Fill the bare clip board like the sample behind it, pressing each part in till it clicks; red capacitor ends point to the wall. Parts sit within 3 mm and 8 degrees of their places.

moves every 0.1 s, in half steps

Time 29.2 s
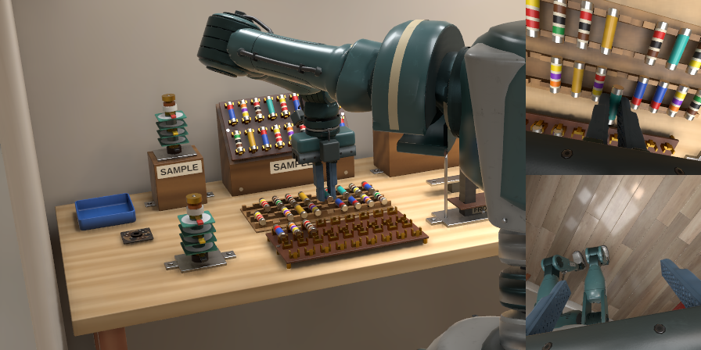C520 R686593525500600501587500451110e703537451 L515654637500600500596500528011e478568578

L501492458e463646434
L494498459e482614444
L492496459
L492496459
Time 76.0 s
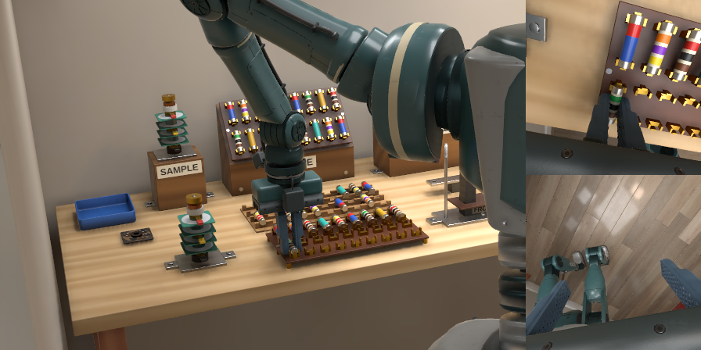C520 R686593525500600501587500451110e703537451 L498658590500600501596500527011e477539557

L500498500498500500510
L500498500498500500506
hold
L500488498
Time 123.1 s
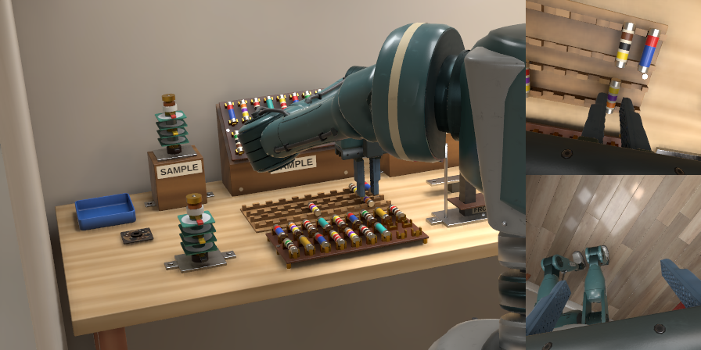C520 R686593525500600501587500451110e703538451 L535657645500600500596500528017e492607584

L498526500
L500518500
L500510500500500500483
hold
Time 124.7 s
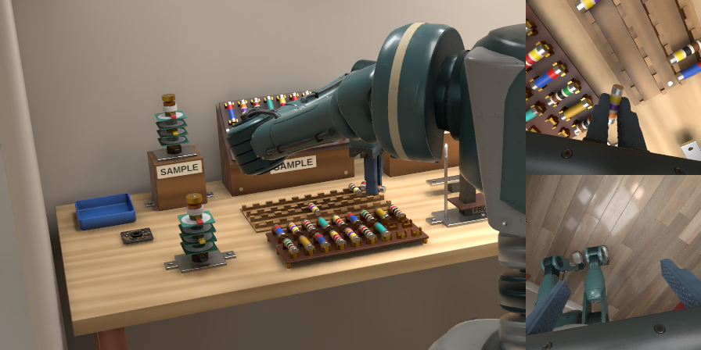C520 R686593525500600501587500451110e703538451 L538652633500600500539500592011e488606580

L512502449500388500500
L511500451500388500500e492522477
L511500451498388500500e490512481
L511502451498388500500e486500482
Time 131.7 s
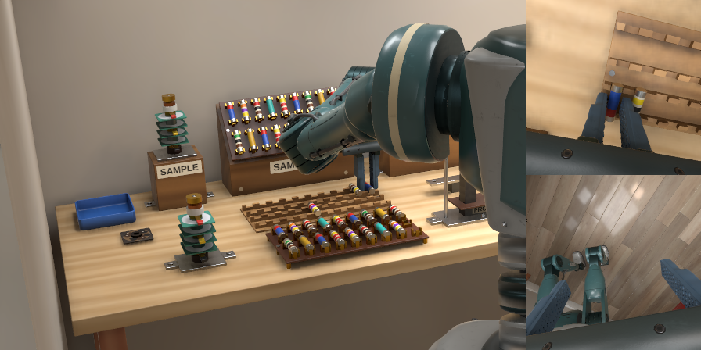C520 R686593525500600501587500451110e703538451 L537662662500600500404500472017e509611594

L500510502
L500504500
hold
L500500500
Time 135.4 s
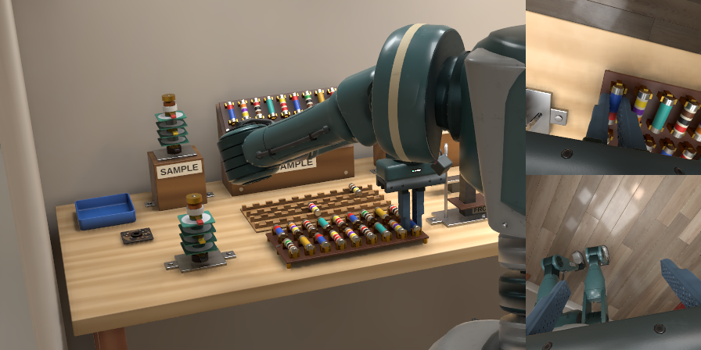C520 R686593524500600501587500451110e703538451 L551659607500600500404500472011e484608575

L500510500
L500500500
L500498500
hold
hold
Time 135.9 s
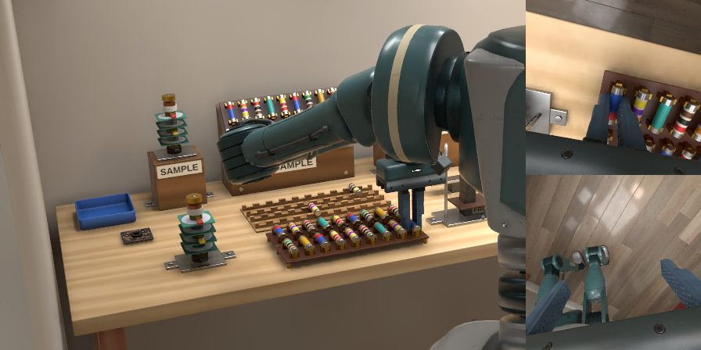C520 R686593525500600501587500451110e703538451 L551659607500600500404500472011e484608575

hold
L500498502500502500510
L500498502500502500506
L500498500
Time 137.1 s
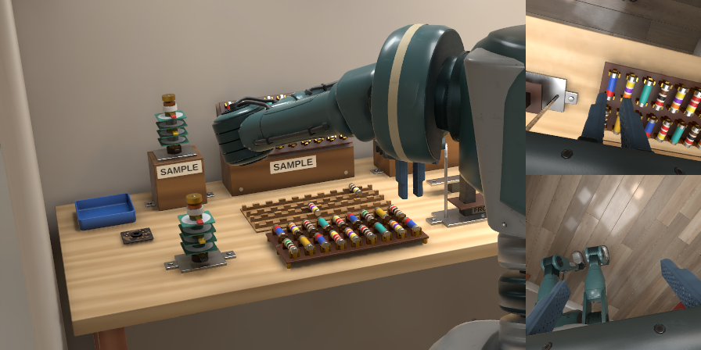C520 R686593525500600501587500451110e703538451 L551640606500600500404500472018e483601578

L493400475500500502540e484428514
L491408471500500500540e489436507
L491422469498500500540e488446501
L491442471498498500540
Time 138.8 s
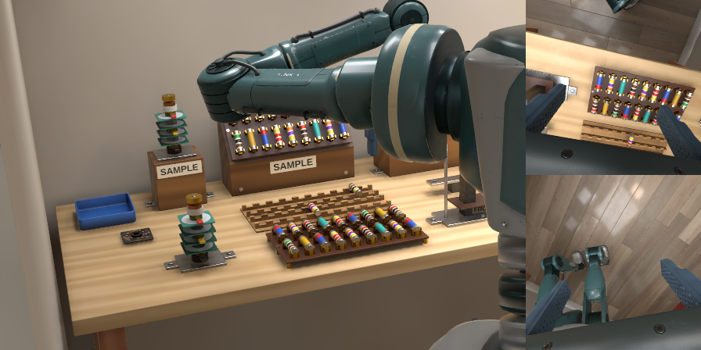C520 R686593525500600501587500451110e703538451 L548618596500600500404500472110e478583578

done
